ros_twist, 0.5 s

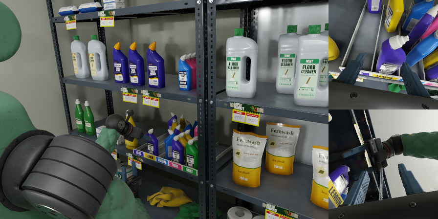R 758 100 -1, 0 0 100, -97 26 0, 55. L 856 59 118, 76 -23 -61, -29 -96 0, 69. Base. Camera -236 -583 642, 86 41 -29, 41 -91 -6

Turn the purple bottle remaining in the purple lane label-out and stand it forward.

right_twist: {linear: {x: 0.000, y: 0.002, z: 0.000}, angular: {x: 0.00, y: 0.00, z: 0.00}}
right_gripper: {position: 0.055}
left_twist: {linear: {x: 0.082, y: 0.096, z: 0.003}, angular: {x: 0.01, y: 0.03, z: 0.03}}
left_gripper: {position: 0.073}
cmd_vel: {linear: {x: 0.000, y: 0.000}, angular: {z: 0.000}}
